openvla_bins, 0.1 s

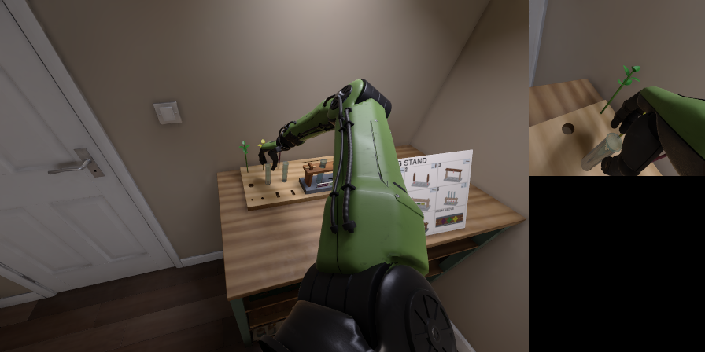R 17 -50 834, -5 74 67, -65 -53 54, 44, tips 15 17 124, 24 76 126, 6 76 125, -10 40 66. Base. Head -49 40. Camera 635, 0 -76 -64

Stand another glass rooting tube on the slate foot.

128 128 129 129 128 127 117 128 128 128 128 128 128 128 128 128 128 128 128 128 128 128 128 128
